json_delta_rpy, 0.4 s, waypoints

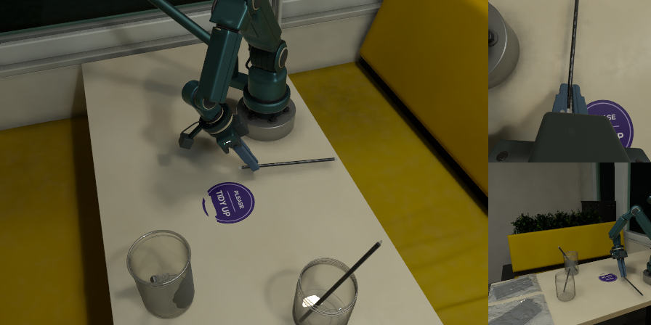R 175 52 38, -27 39 -88, 80 59 2, 6. Camera 795 354 789, -60 -31 -74, -46 89 0

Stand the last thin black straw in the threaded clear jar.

{"arm": {"position": {"x": 99.6, "y": 52.3, "z": 122.0}, "rotation": {"roll": -7.6, "pitch": -25.0, "yaw": 2.4}, "grip": 0.06}}
